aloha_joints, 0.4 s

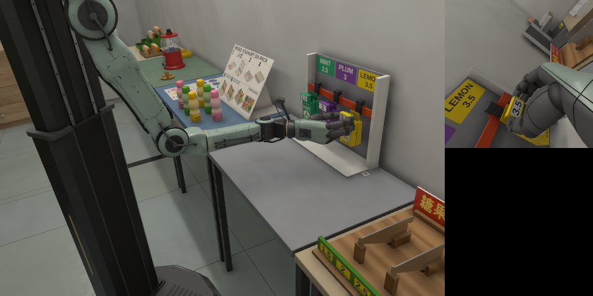R joints -52 14 72 83 38 10, 610 468 189, 63 78 3, 78 -63 -2, 42, tips 20 25 148, 31 86 150, 9 86 149, -13 52 67. Torso joints 720. Base. Camera 808 -652 715, -46 75 -48, 88 47 -10
[-0.903, 0.240, 1.252, 1.449, 0.663, 0.179, 0.36, 0.020, 0.025, 0.148, 0.031, 0.086, 0.150, 0.009, 0.086, 0.149, -0.013, 0.052, 0.067, 0.720, 0.000, 0.000, 0.000]

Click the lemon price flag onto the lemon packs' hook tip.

[-0.902, 0.232, 1.269, 1.459, 0.660, 0.168, 0.23, 0.022, 0.056, 0.140, 0.029, 0.070, 0.146, 0.008, 0.072, 0.144, -0.013, 0.052, 0.067, 0.720, 0.000, 0.000, 0.000]
